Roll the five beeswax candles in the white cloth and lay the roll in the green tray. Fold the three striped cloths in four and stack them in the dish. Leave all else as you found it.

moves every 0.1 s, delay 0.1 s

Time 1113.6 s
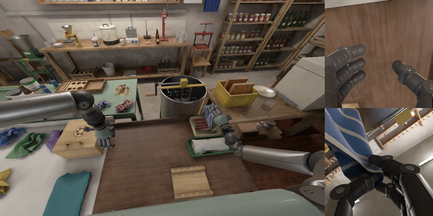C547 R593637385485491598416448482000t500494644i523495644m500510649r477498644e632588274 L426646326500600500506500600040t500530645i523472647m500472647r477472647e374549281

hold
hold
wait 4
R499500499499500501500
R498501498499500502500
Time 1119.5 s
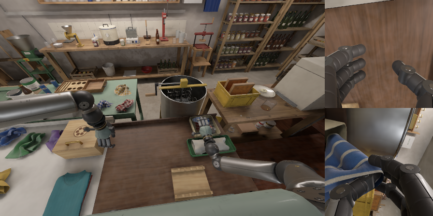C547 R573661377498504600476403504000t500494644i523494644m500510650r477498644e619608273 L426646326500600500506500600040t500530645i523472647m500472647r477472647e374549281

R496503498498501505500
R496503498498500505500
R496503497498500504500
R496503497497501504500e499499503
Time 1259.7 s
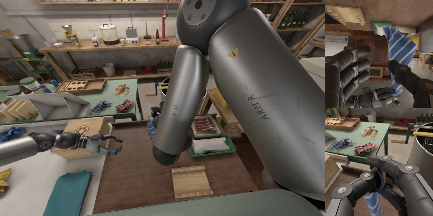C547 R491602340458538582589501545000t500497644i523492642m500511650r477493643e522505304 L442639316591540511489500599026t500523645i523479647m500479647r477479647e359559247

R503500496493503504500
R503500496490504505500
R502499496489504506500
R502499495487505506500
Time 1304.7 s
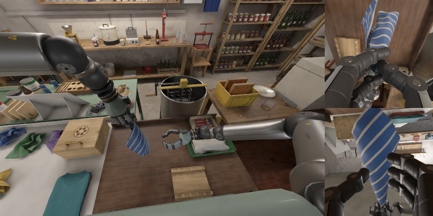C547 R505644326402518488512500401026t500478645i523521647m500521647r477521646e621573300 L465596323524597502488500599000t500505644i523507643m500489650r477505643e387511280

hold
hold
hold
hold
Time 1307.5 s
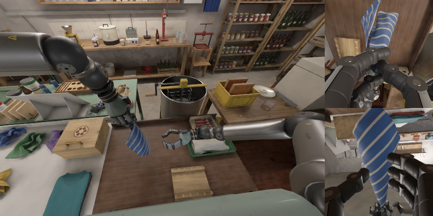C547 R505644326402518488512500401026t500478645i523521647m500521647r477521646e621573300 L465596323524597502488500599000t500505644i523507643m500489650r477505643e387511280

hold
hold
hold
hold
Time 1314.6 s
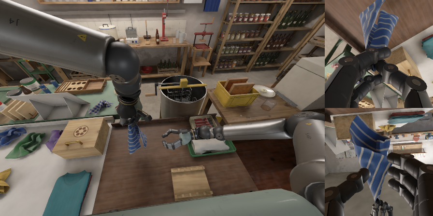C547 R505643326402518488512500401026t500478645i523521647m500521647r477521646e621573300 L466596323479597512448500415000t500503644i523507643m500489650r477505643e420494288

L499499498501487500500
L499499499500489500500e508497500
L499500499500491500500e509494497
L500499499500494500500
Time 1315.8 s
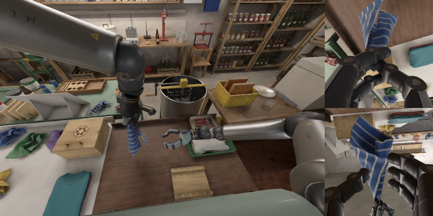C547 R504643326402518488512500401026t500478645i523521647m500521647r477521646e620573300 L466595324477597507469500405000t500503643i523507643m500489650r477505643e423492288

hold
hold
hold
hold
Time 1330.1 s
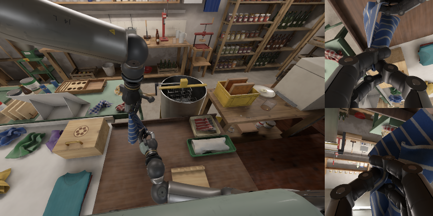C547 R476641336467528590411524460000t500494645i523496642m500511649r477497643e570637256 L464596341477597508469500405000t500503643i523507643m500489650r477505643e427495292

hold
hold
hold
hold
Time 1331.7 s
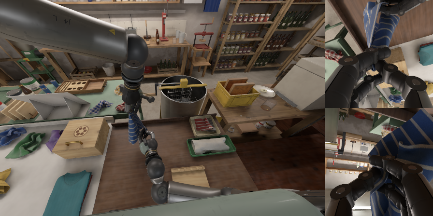C547 R476641336467528590411524460000t500494645i523496642m500511649r477497643e570637256 L464596341477597508469500405000t500503643i523507643m500489650r477505643e427495292

hold
R501499499500499500500 L500500499500502500500
R502499499499497500500 L499500498500504499500
R504499499499495501500 L499500497500507499500
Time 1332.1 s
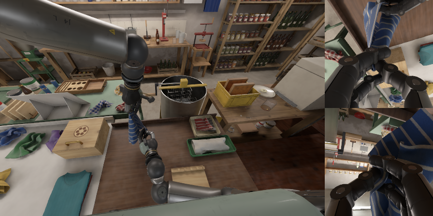C547 R476641336466529590412524459000t500494645i523496642m500511649r477497643e572637257 L464596341477597508467500406000t500503643i523507643m500489650r477505643e426495292

R504498499499493501500 L499500497500509499500e497497496
R505498499498491501500 L498501497500511500500
R506498499498491501500 L498501497500513500500
R506499499498490501500 L497501497499513499500
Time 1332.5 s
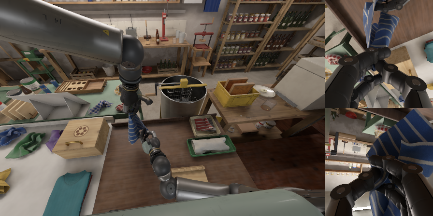C547 R478640336456530585417522449000t500494645i523496642m500511649r477497643e583634261 L463596340479597511453500412000t500503643i523507643m500489650r477505643e424494290

R506499499498490501500 L497501497499513499500
R506499499497490501500 L497501496499513499500
R506498500497490502500 L497501496500514499500
R506498500498489501500 L497501496500514499500
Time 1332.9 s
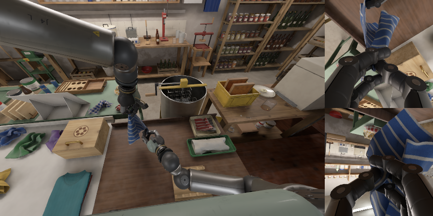C547 R480640336444532576425519436000t500494645i523496642m500511649r477496643e597626267 L462597339483598514436500423000t500503643i523507643m500489650r477505643e419494288

R505497499498489501500 L497501497499513499500
R505498499498490501500 L497501497499513499500e494498496
R505499499498490501500 L497501497500513499500
R505498500498490501500 L497501497500513500500
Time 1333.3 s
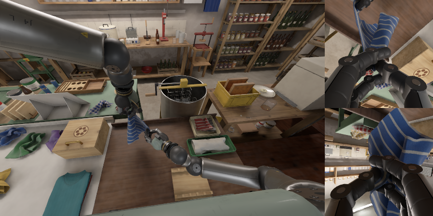C547 R482640336432534565436516425000t500495645i523496642m500511649r477496643e608617273 L460598338488598516421500438000t500503643i523507643m500489650r477505643e415493286

R505497500497490501500 L497502496499513500500
R505497500497489501500 L497502496499513499500
R504498500498489501500 L497502497499513499500
R504498500498490501500 L497501497499513500500
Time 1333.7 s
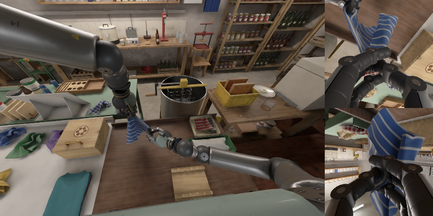C547 R484639335422535552448512415000t500495644i523496642m500511649r477496643e615609278 L459599337492598517411500455000t500503643i523507643m500489650r477505643e412494285

R504498500498490501500 L497501497499514500500
R504498500498490501500 L497502497500514499500e486510501
R504498499497490501500 L497502497500513499500
R504497500497489501500 L496502496499513500500
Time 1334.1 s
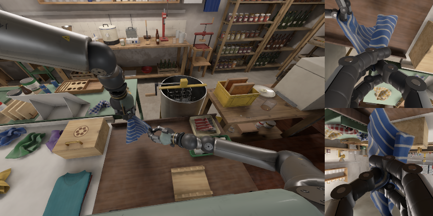C547 R485638335415535539462508408000t500495644i523496642m500511649r477496643e618603281 L458600337496598517403500475000t500503643i523507643m500489650r477505643e406496284

R504497500498489501500 L497502497499513500500
R504497499498490501500 L498502497499513500500
R504497499498491500500 L498502497499513500500e490508501
R504497500499491499500 L497502497499513500500e487512503
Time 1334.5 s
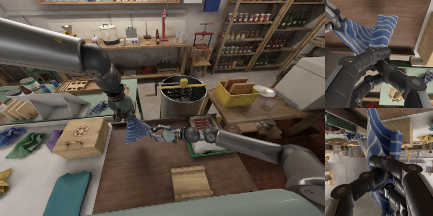C547 R487637335409535524476504403000t500495644i523496642m500511649r477496643e620598285 L457601336499599516400500495000t500503643i523507643m500489650r477505643e403498283

R503497500499491498500 L497502497499513500500
R503497500499491498500 L497502497499513500500
R503497499499492497500 L498502496499514500500
R503496499500494497500 L498502496500514500500
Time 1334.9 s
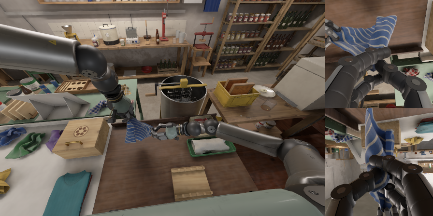C547 R489637335408538511490503401000t500496644i523496642m500512649r477496643e619594289 L456603335502599515401500515000t500503643i523507643m500489650r477505643e400500283

R503496499500495497500 L498502497500513500500
R503497499500496496500 L498502497499513500500
R502497499500496496500 L498502497499513500500e494507502
R502497498501496496500 L498503497499513500500e491511503
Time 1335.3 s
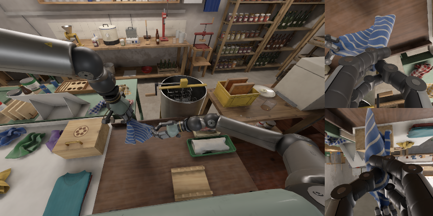C547 R490636335410543504497503400000t500496644i523496642m500512650r477496643e619592292 L456604334505599513406500535000t500503643i523507643m500488650r477505643e397502283

R502497498501496496500 L497503497499513500500
R502497499501496495500 L498502497499513500500
R502496499501497495500 L498502497500513500500
R502496498501497495500e497490510 L498503497500514501500
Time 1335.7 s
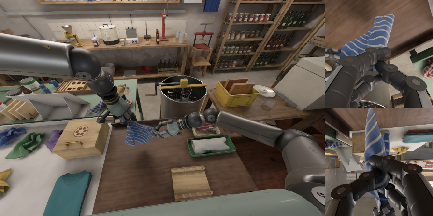C547 R492635335413549500503505400000t500496644i523496642m500512650r477496643e618589295 L455605333507599511415500553000t500503643i523507643m500488650r477505643e395504283

R502496498502496495500 L498503497499513501500
R502496499502496494500 L499502497499513500500
R502497498501497494500 L499502498500513500500e497507503
R502496498501497494500 L498502498500514501500e495511505
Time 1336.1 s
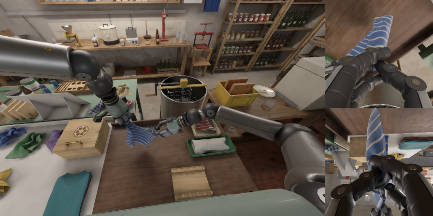C547 R493634334417556496509507401000t500496644i523496642m500512650r477496643e617585298 L454607332508599508428500570000t500503643i523507643m500488650r477505643e394505283

R503496499502497494500 L498503497499513501500
R503496499502497494500 L498503496499513500500
R502496498501497494500 L499502497500513500500
R501496498501497495500 L499502497500512501500
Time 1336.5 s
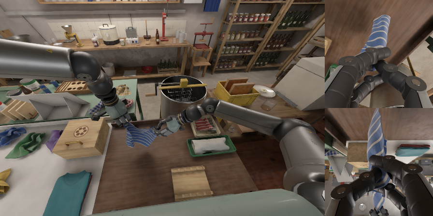C547 R494632334423563494514508401000t500496644i523496642m500512650r477496643e615582302 L454608332509599505444501583000t500503643i523507643m500488650r477505643e393508284

R502497499501498496500 L499502497500510501500
R502498499501498497500 L499501498500508500500
R501498498501498498500 L499500498500505500500
L500500498500502500500
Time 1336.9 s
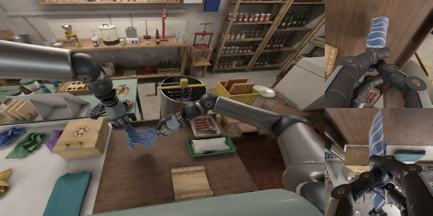C547 R495632334427568493518508402000t500496644i523496642m500512650r477496643e614580304 L453609331509600504456500590000t500503643i523507643m500488650r477505643e393508284

L500500499500501500500
hold
hold
L500499498
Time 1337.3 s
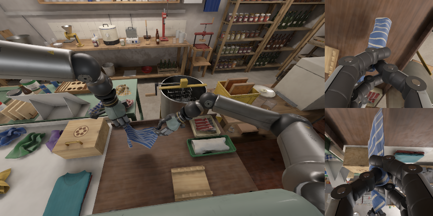C547 R495631334427568493518509402000t500496644i523496642m500512650r477496643e614580304 L453610331509600504457500591000t500503643i523507643m500488650r477505643e394508284

hold
hold
hold
hold
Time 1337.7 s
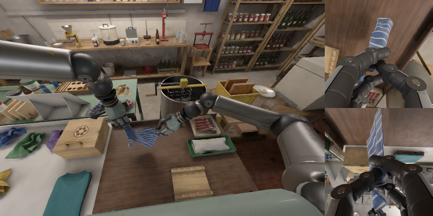C547 R495631334427568493518509402000t500496644i523496642m500512650r477496643e614580304 L453609331509600504457500590000t500503643i523507643m500488650r477505643e394508284

hold
hold
hold
hold
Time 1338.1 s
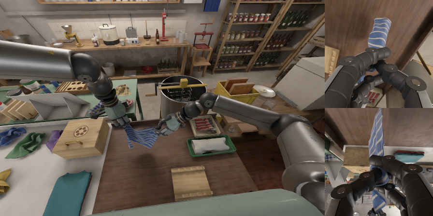C547 R495631334427568493518509402000t500496644i523496642m500512650r477496643e614580304 L453609331509600504457500590000t500503643i523507643m500488650r477505643e394508284

hold
hold
hold
hold
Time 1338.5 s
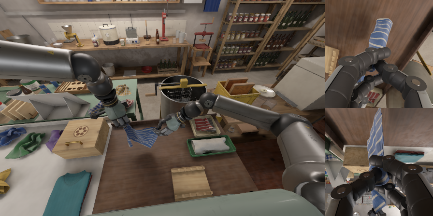C547 R495631334427568493518509402000t500496644i523496642m500512650r477496643e614580304 L453609331509600504457500590000t500503643i523507643m500488650r477505643e394508284

hold
hold
hold
hold
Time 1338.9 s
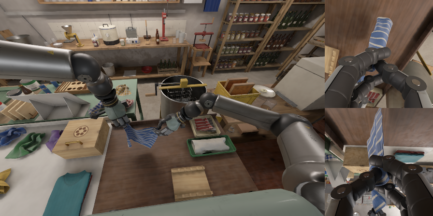C547 R495631334427568493518509402000t500496644i523496642m500512650r477496643e614580304 L453609331509600504457500590000t500503643i523507643m500488650r477505643e394508284

hold
hold
hold
hold
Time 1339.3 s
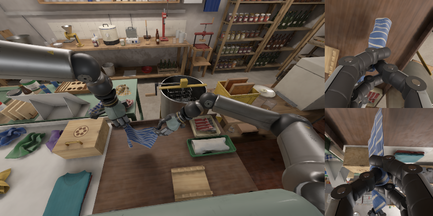C547 R495631334427568493518509402000t500496644i523496642m500512650r477496643e614580304 L453609331509600504457500590000t500503643i523507643m500488650r477505643e394508284

hold
R500499499500500499500 L500500499500502500500
R500498499501499497500 L500500498500504501500
R501497499501499496500 L499501498500506501500
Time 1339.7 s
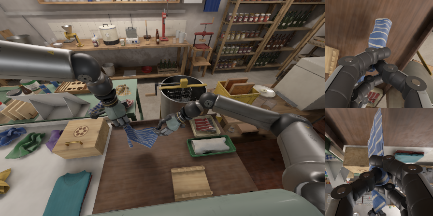C547 R495631334428569493518509402000t500496644i523496642m500512650r477496643e613579305 L453610331509600504459500591000t500503643i523507643m500488650r477505643e394508285

R501497499501499496500 L499502498500509500500
R501497499501498495500 L499502497500511500500
R501496498501497494500 L499502497500512501500e499508505
R501496498502497493500 L499503497500512501500
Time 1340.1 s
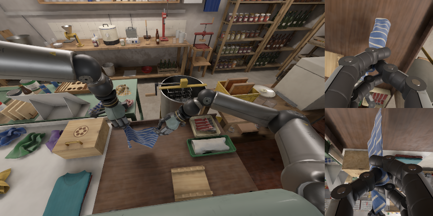C547 R496631334433574492521509403000t500496644i523496642m500512650r477496643e610577308 L453611330508600502473500596000t500503643i523507643m500488650r477505643e394509285

R501496498502497493500 L499504497500512501500
R501496499501498494500 L499503498500512501500
R502496498501498494500 L499503497500513501500
R502496498502498493500 L499504496500513501500
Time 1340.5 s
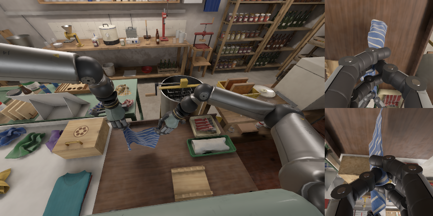C547 R496629333441580491526508404000t500496644i523496642m500512650r477496643e607574311 L453612330507600501491500600000t500503643i523507643m500488650r477505643e394510286

R501495498502498492500 L500505496500512501500
R501495498502497491500 L500505497500509501500
R502494499503496489500e480479516 L499504497500507501500
R502494498503496488500e478472517 L499504496500506501500
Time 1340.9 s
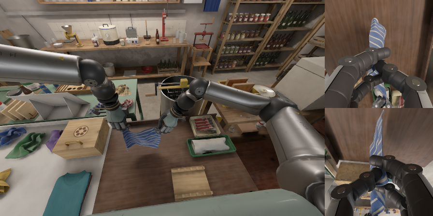C547 R497628333452587492531508405000t500496644i523496642m500512650r477496643e600567317 L452615329505600500507500600000t500503643i523507643m500488650r477505643e396510287

R501493498503497488500e477469516 L500504496500506501500
R501493497503497488500e476470514 L500505496500506501500
R501494498503497488500e475469512 L500505496501506501500e500506504
R502494498503497488500e474468510 L500505496501505501500e498510504
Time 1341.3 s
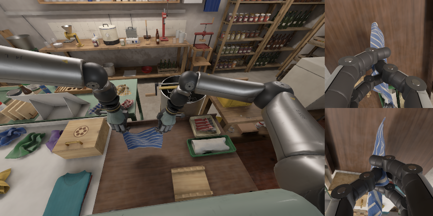C547 R498626332469595494537506407000t500496644i523496642m500512650r477496643e591554323 L452618328503600499517500599000t500503643i523507643m500488650r477505643e396511289

R501494498502497488500e473468508 L500504496500505501500e500509505
R501493498502497488500e470468507 L500504496500503502500e502506505
R501494497503498488500e470470505 L500505497e503504505
R501494497503498489500e470471502 L501505497501501501500
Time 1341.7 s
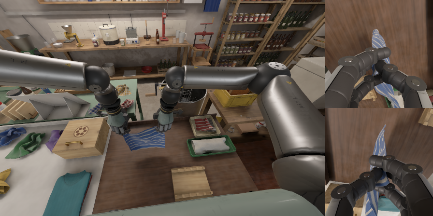C547 R499623332487599497542502409000t500496644i523496642m500512650r477496643e578540325 L452620326501600499522500597000t500503643i523507643m500488650r477505643e396513290

R501495498502497491500e474474500 L501504497
R501496498502498493500e479480499 L501503497500500501500
R501497499501499495500e484486499 L501501498
R501499499
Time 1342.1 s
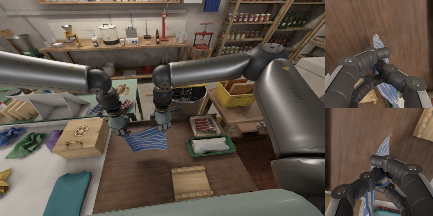C547 R500622331500600500545500410000t500496644i523496642m500512650r477496643e570530325 L452622326500600500523500597000t500503643i523507643m500488650r477505643e397514291

hold
hold
hold
hold
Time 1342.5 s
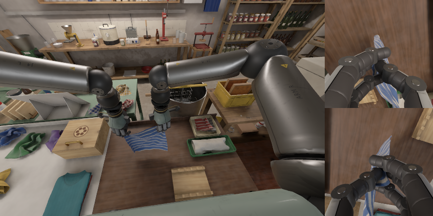C547 R499622331501600499545499411000t500496644i523496642m500512650r477496643e569530325 L452622326500600500523500597000t500503643i523507643m500488650r477505643e397514291

hold
hold
hold
hold
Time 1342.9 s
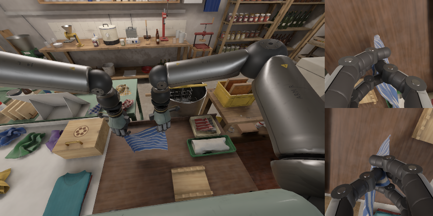C547 R499622331501600500545499411000t500496644i523496642m500512650r477496643e569530325 L452622326500600500523500597000t500503643i523507643m500488650r477505643e397514291

R501499499501500500500
hold
hold
hold
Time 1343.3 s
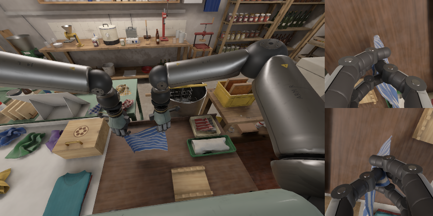C547 R500622331501600500545500411000t500496644i523496642m500512650r477496643e569530325 L452622326500600500523500597000t500503643i523507643m500488650r477505643e397514291

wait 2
L502500499
hold
L501499499
hold
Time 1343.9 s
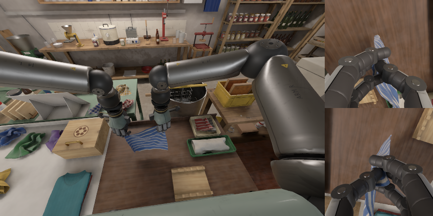C547 R500622331501600500545500411000t500496644i523496642m500512650r477496643e569530325 L453622326500600500523500597000t500503643i523507643m500488650r477505643e397514291

hold
hold
hold
hold
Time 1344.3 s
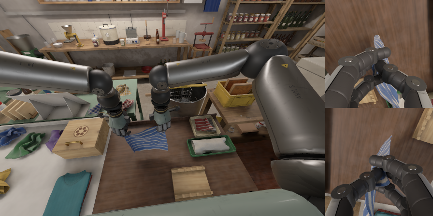C547 R500622331501600500545500411000t500496644i523496642m500512650r477496643e569530325 L453622326500600500523500597000t500503643i523507643m500488650r477505643e397514291

hold
R501501499500499500500 L500500498500499501500
R501502499500498499500e496494499 L500501498
R501503498500498498500e493492499 L500503499500499502500
R501503498500497498500e493493499 L500504499500498503500
R501505499500496498500e491494499 L499505498500497504500
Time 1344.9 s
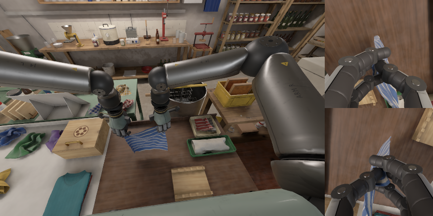C547 R500623331502600500547499412000t500496644i523496642m500512650r477496643e567528325 L452623326498600500521501598000t500503643i523507643m500488650r477505643e399514293

R502506499500496497500e488494499 L499506498500497505500
R502506499500496497500e488495499 L499506498500497505500
R501506499500495497500e488495499 L500506498500497504500
R501505499500496497500e489499500 L499505499500497504500
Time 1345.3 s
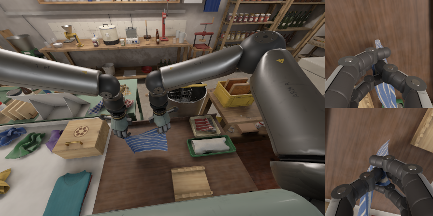C547 R500626331507600500553497415000t500496644i523496642m500512650r477496643e562525324 L451626325491600499516502599000t500503643i523507643m500488650r477505643e404515296

R501504499500497498500e492501500 L499504499500497504500
R501503499500498499500 L500503498
R501502498501498499500 L501502498500499501500
R501501498 L501501499500499501500
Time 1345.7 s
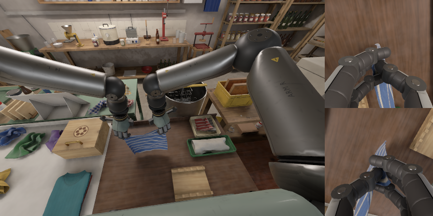C547 R500628331510600501556495417000t500496644i523496642m500512650r477496643e559524324 L451628325487599498513503599000t500503643i523507643m500488650r477505643e406515297

hold
hold
hold
hold
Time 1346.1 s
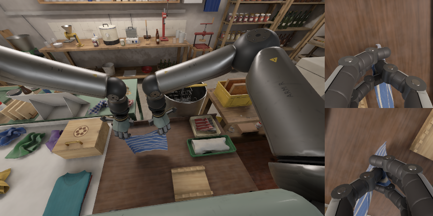C547 R500628331510599501557495418000t500496644i523496642m500512650r477496643e559525324 L451628325486599498512503599000t500503643i523507643m500488650r477505643e407516298

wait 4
R501500499 L500499499500501500500
R501501499 L500499499500503501500
R501501499499500501500 L500499498499504502500
R501502499499500502500 L500499498499505502500
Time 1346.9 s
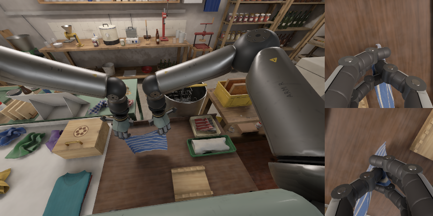C547 R500629331510600501557495418000t500496644i523496642m500512650r477496643e560525324 L451628325485599498515504599000t500503643i523507643m500488650r477506643e408515298

R501503499500500502500 L501499499499506502500
R501504499500500502500 L501499499499507502500
R501504499500500502500 L500499499498508503500
R502503499500500502500 L499499499498508503500
